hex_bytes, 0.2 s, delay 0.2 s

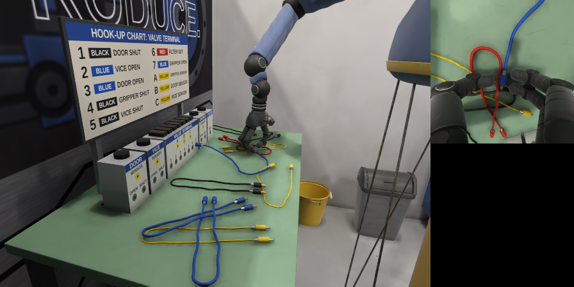R 176 413 1102, -3 100 6, -81 0 -59, 27, tips 0 -26 158, 15 24 160, -15 24 160. Base. Camera 1287, 0 33 94, 100 0 0

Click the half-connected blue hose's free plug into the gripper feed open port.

80C7FC841800800800D14800800800800800800800800800800800800
